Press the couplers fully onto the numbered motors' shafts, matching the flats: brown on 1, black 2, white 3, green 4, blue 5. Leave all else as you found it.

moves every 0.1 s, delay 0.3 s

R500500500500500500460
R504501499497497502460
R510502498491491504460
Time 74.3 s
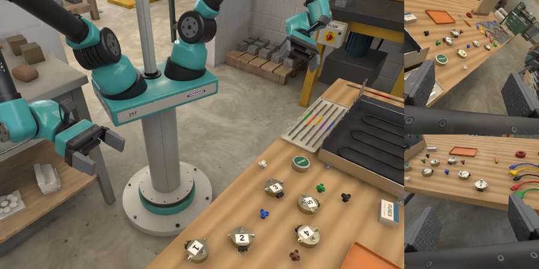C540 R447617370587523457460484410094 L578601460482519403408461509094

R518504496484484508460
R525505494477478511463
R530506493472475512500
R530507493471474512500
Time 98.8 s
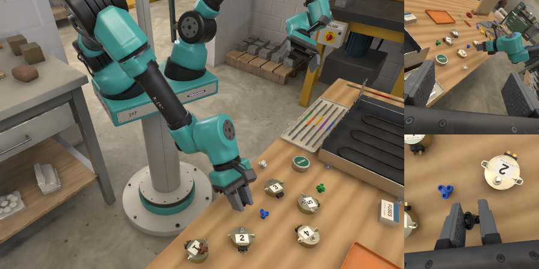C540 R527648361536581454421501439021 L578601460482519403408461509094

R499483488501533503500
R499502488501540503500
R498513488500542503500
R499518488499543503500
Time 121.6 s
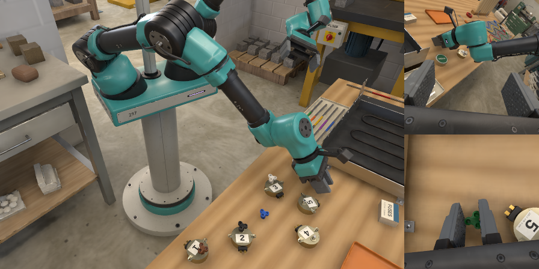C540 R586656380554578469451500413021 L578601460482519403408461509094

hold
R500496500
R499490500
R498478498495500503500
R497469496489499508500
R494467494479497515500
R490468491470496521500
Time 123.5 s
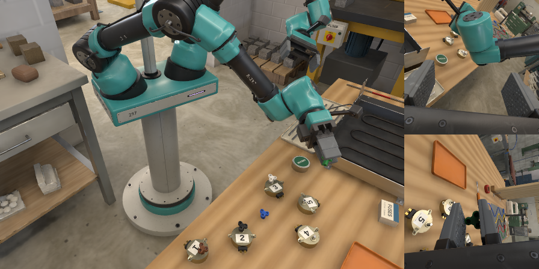C540 R577620371516532407485407466021 L578601460482519403408461509094

R491511510507520481500
R488515513509527475500
R488517516508530473500
R487518516506532473500
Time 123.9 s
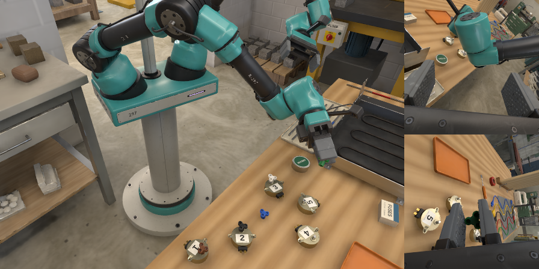C540 R575623373506537407463415464021 L578601460482519403408461509094

R487517517505533474500
R487517517504534475500
R487516517502535475500
R487517517501536476500
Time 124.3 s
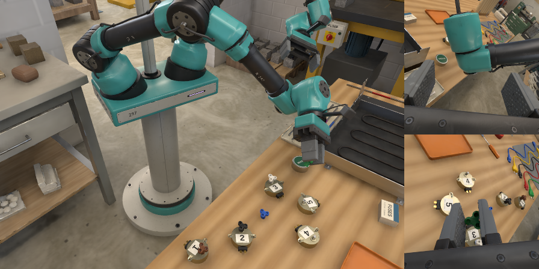C540 R569631380481549415420442485021 L578601460482519403408461509094

R488517517501537479500
R489517518500537480500
R489517518499538482500
R489517518500539483500
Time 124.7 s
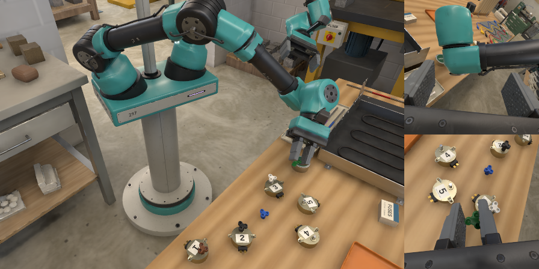C540 R563638388459562433409475532021 L578601460482519403408461509094

R489520518500540486500
R490522517500539489500
R493523514500529492500
R495520509500519495500
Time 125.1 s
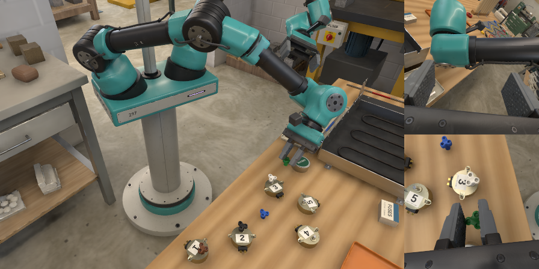C540 R558646396445574461439496579021 L578601460482519403408461509094

R498513504500509498500
R500507501
hold
R500500499500500500515
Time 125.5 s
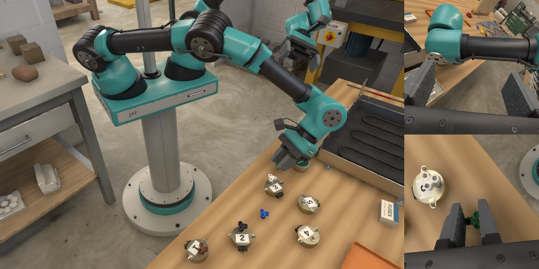C540 R556655400441578479467500594021 L578601460482519403408461509094

hold
hold
hold
hold
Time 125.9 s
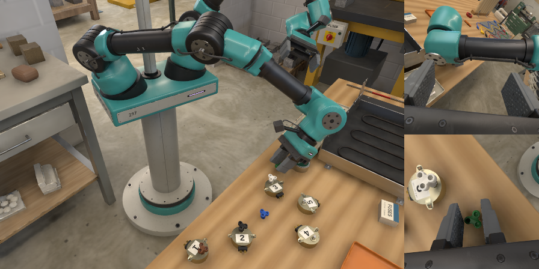C540 R556655400441578479467500594036 L578601460482519403408461509094

hold
R500496500
R500491500500499500500
R500485499499492501500
R500482498497483502500
R501487497496473502500
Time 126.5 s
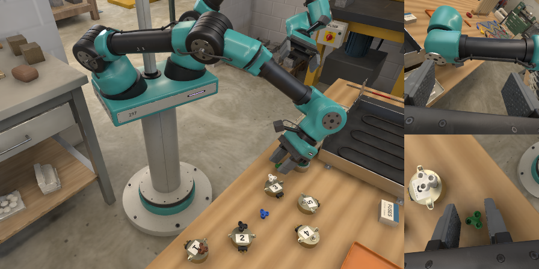C540 R556654400442578479467500594036 L578601460482519403408461509094

R502494497496465502500
R502498497497461503500
R503500498499460503500
R503501499502460502500
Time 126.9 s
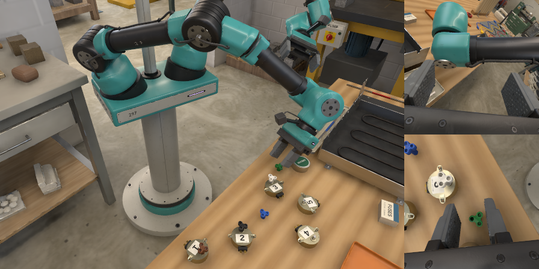C540 R557648399450575458439503579036 L578601460482519403408461509094

R503501499504460502500
R504502500505461501500
R504502501505461501500
R503501501505461500500
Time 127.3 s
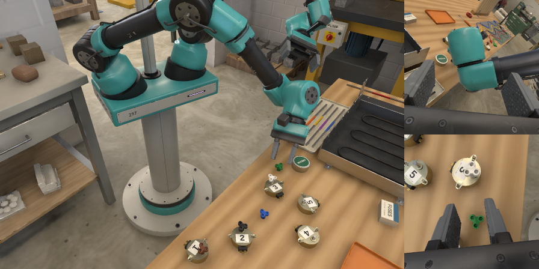C540 R558648398480574436404500529036 L578601460482519403408461510094

R503502502506460500500
R504502502506460500500
R503501502505462500500
R501501502503471500500
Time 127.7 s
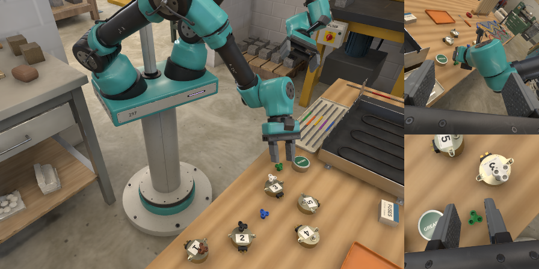C540 R560649399517578440405498470036 L578601460482519403408461509094

R501500501502480500500
R501500499501490500500
hold
R501500499
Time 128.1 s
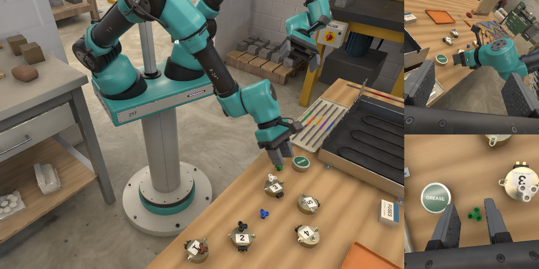C540 R561649400541582459431499428036 L578601460482519403408461509094

hold
hold
hold
R501504499
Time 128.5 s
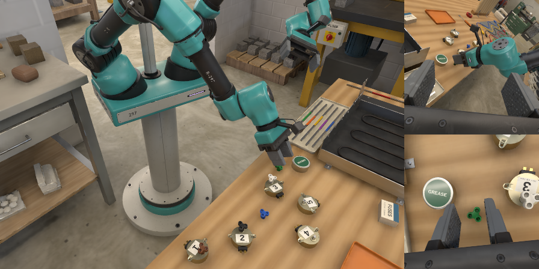C540 R561649400544582462435499424036 L578601460482519403408461509094

R501509499501500499500
R501513499
R500514500
R500511500
R500506499
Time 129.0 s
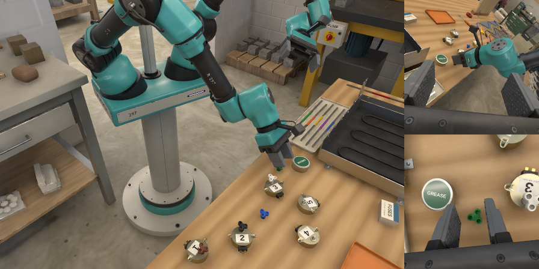C540 R561652400544582463435501424036 L578601460482519403408461509094

hold
hold
R500500500500500500464
hold
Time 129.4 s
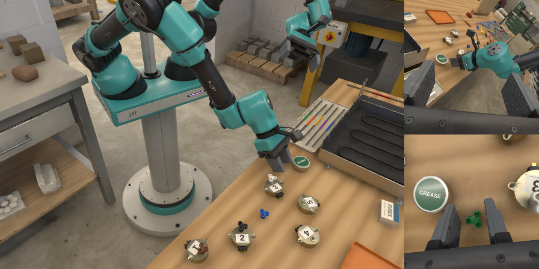C540 R561656400544582463435501424036 L578601460482519403408461509094

hold
hold
hold
hold
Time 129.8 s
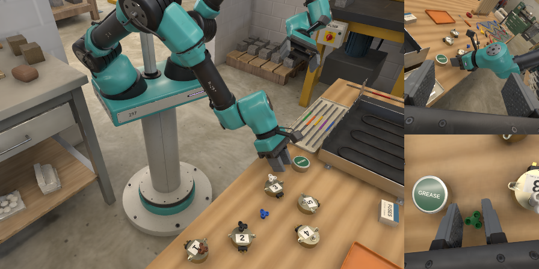C540 R561656400544582463435501424022 L578601460482519403408461509094

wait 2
R500496500
R500490500
R500478500
R500465500500500501500
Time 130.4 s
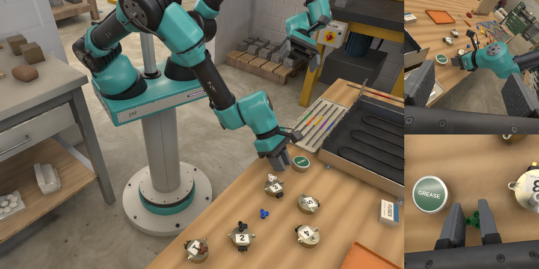C540 R561655400544582463435501424021 L578601460482519403408461509094

R500451500
R501446496499502501500
R502459476499507501500
R504480456499512501500
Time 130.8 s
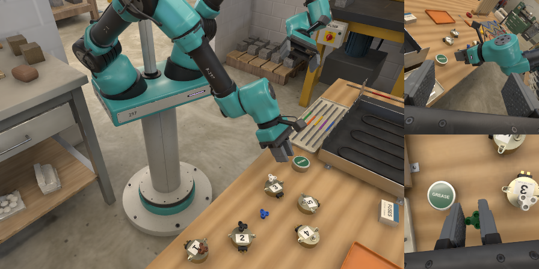C540 R561641400544582463435500424021 L578601460482519403408461509094

R505501444499516502500
R505515442498517502500
R505522441498518501500
R505522440499518500500
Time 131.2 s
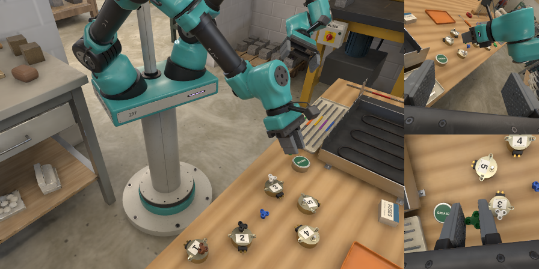C540 R562629386538582457426499433021 L578601460482519403408461509094

R506522440500518499500
R505522442499517499500
R504518456499513498500
R503512469499510498500
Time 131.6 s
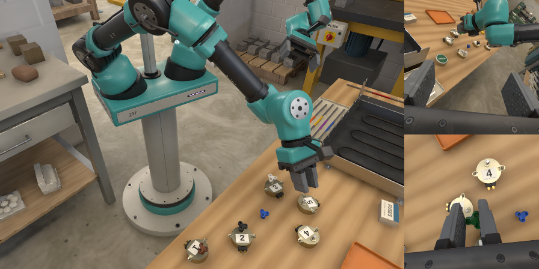C540 R565639357523583449409499458021 L578601460482519403408461509094

R501506484
hold
R500500499
hold
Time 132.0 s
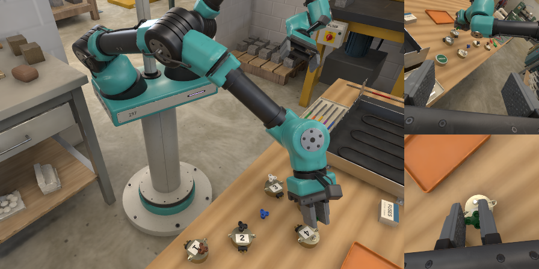C540 R566645344517582445404500471021 L578601460482519403408461509094

hold
R501501496
R502501491
R502503490500501500500
R502503491
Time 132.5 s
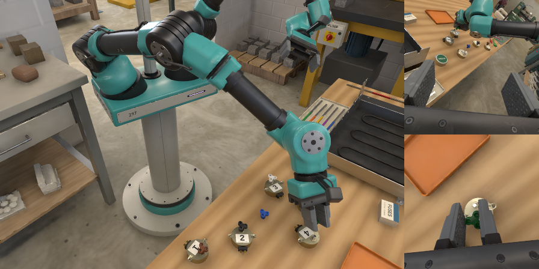C540 R566645343517582445404500471021 L578601460482519403408461509094

R501504494
R500504497
R500504499
R501505500
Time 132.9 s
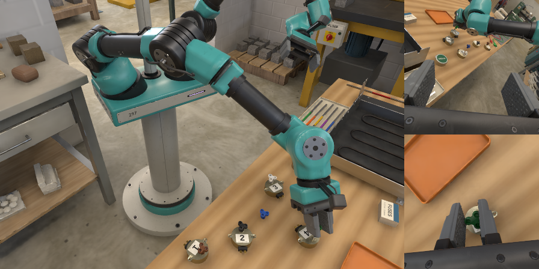C540 R567646339516582445404500472021 L578601460482519403408461509094

R500507500
R500510500
R500514500
R500514500
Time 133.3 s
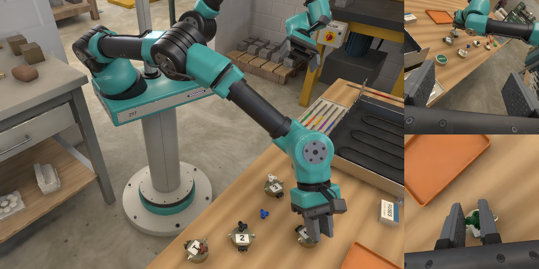C540 R567648339516582445404500472021 L578601460482519403408461509094

R500513500
hold
R500505500
R500500500
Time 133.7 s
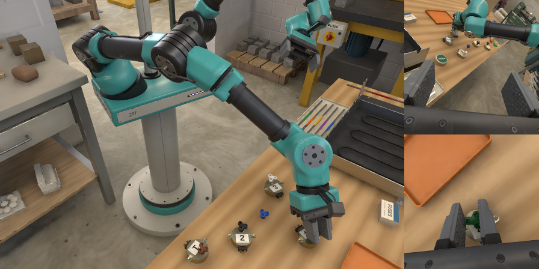C540 R567650339516582444404500472021 L578601460482519403408461509094

R500499500
R500497500
hold
hold
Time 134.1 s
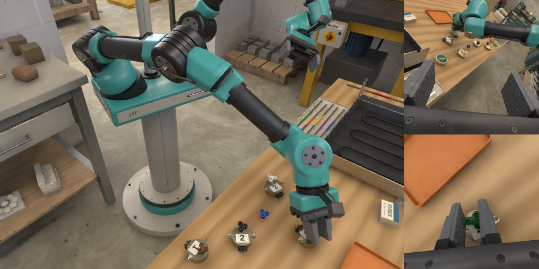C540 R567650339516582445404500472021 L578601460482519403408461509094

hold
R500501500
R500503500
hold
R500500500500500500515
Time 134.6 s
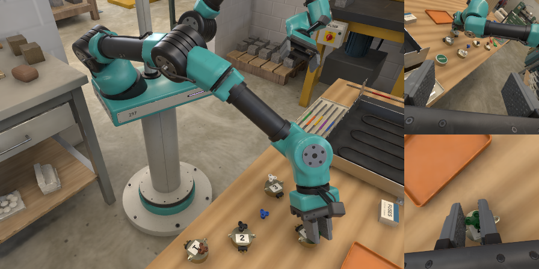C540 R567650339516582445404500472021 L578601460482519403408461509094

hold
hold
hold
hold
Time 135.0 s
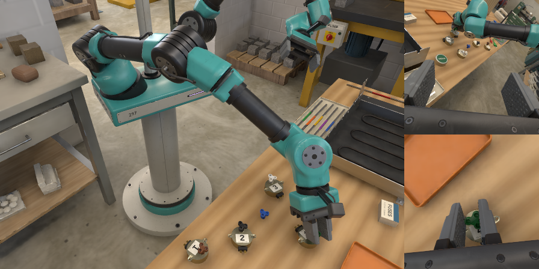C540 R567650339516582445404500472025 L578601460482519403408461509094

hold
R500496500
R499491501500499500500
R494485505502495501500
R487482510504489503500
R477487518505479504500
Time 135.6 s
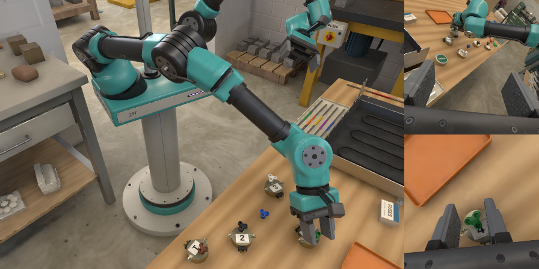C540 R567649339516582445404500472036 L578601460482519403408461509094

R467498525507471505500
R460502529506468504500
R459504532504467501500
R464509527502473499500
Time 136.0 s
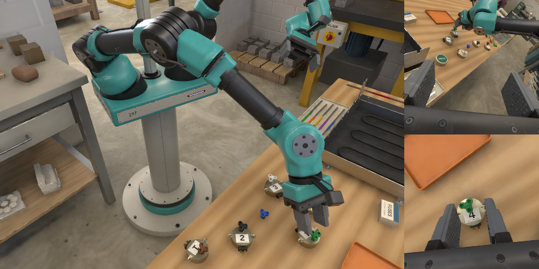C540 R560644345524586454414498450036 L578601460482519403408461510094

R478515517501484499500
R489515508501493500500
R496509504501497500500
hold
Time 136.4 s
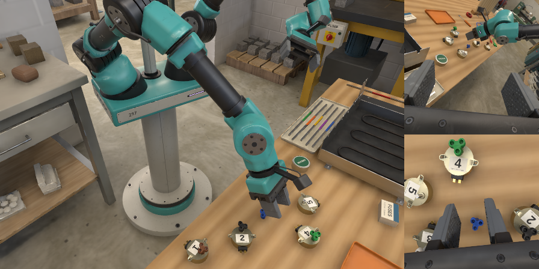C540 R544646356539588472442499418036 L578601460482519403408461510094

hold
hold
R500504500
R500509500500501500500
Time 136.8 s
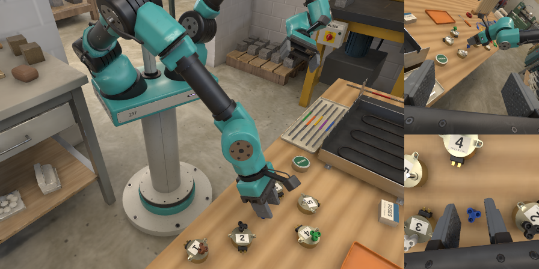C540 R542650358540588474446500416036 L578601460482519403408461509094

R500513500
R500514500
R500511500
R500506500
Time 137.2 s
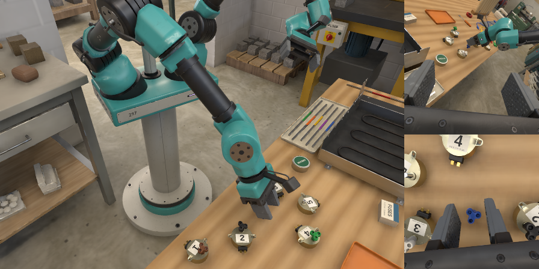C540 R542652358540588474445500416036 L578601460482519403408461509094

hold
hold
R500500500500501500464
hold
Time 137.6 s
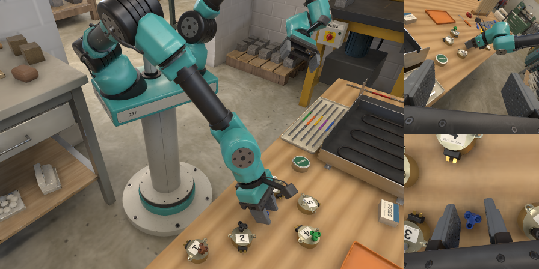C540 R542656358540588474445500416036 L578601460482519403408461509094

R500501500
hold
hold
hold
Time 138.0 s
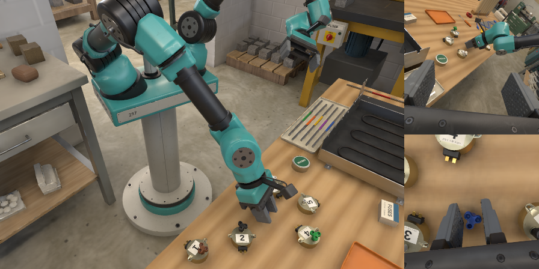C540 R542656358539588473444500417022 L578601460482519403408461509094

R500497500
R500491500
R502479501498502504500
R504471502496504510500
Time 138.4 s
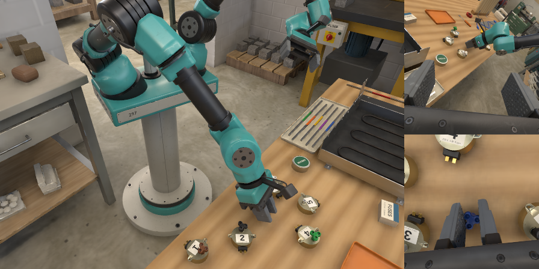C540 R542656358539588473444500417021 L578601460482519403408461509094

R506473504492508515500
R508481505487512518500
R510483504483514518500
R510481504476517516500
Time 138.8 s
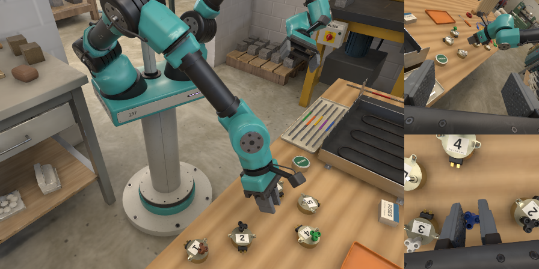C540 R544646359526590466440487421021 L578601460482519403408461509094

R511478504468518513500
R514477504463517508500
R514478504461515503500
R513478505461512497500
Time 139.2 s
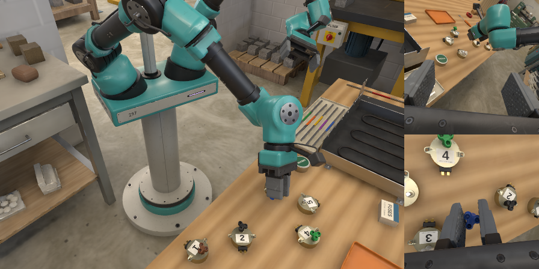C540 R548637361493575434431449449021 L578601460482519403408461509094

R513478506460508492500
R513479506461505488500
R512482506463503487500
R509486505472501489500
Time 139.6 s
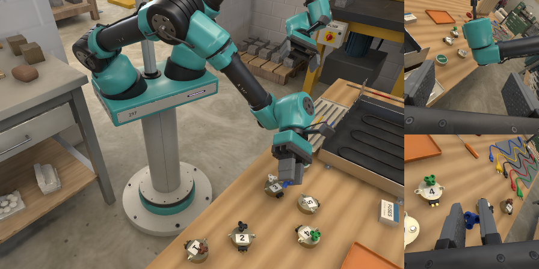C540 R553628363479534408424435493021 L578601460482519403408461509094

R506492504481500492500
R502496501490499495500
R500500500
R500500499500500500500
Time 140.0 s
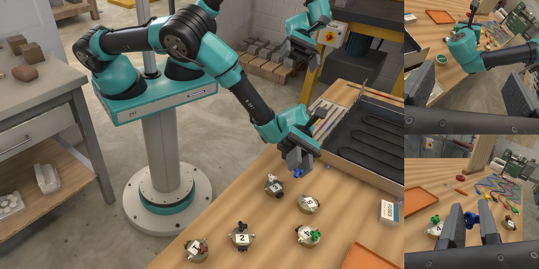C540 R558620366478490403414455524021 L578601460482519403408461509094

hold
R500500500
R500501500502501499500
R502506500508505497500
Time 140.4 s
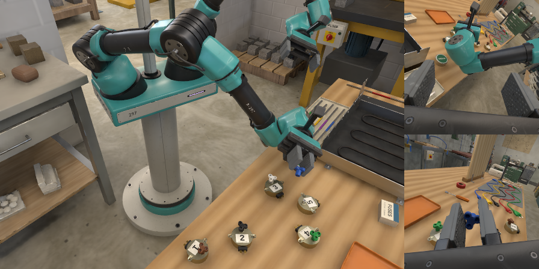C540 R558620366478488403413457525021 L578601460482519403408461509094

R504511500517509493500
R506517501526512486500
R508521502532515479500
R510523504534515475500
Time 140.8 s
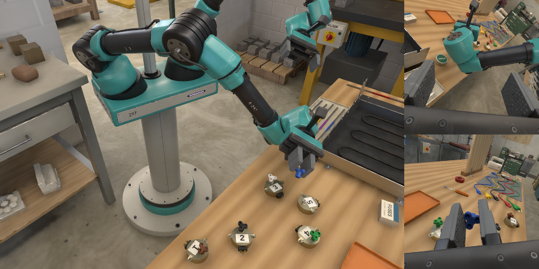C540 R558622365473498404413457526021 L578601460482519403408461509094

R512523505534514471500
R513523506532513469500
R513524505529511471500
R509526503521508478500
